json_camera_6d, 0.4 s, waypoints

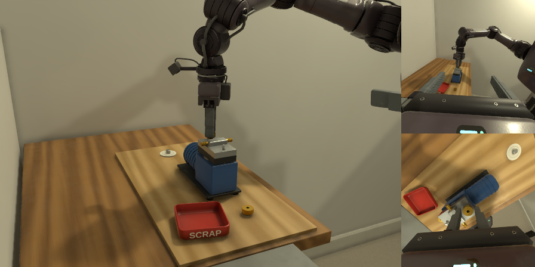R 23 -10 893, -1 95 33, 13 -32 94, 31. L 274 -55 473, -41 -20 89, 91 -20 37, 110. Base. Camera 434, 1 -95 -33
{"right": {"position": [0.023, -0.010, 0.893], "rotation": [-0.992, -0.048, 0.118, 0.128, -0.323, 0.938], "gripper": 0.031}, "left": {"position": [0.274, -0.055, 0.473], "rotation": [-0.099, -0.960, -0.264, 0.908, -0.195, 0.371], "gripper": 0.110}, "base": [0.000, 0.000, 0.000]}

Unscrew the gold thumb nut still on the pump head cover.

{"right": {"position": [0.024, -0.010, 0.893], "rotation": [-0.466, -0.298, 0.833, 0.884, -0.144, 0.444], "gripper": 0.031}, "left": {"position": [0.274, -0.055, 0.472], "rotation": [-0.098, -0.960, -0.263, 0.908, -0.195, 0.371], "gripper": 0.110}, "base": [0.000, 0.000, 0.000]}
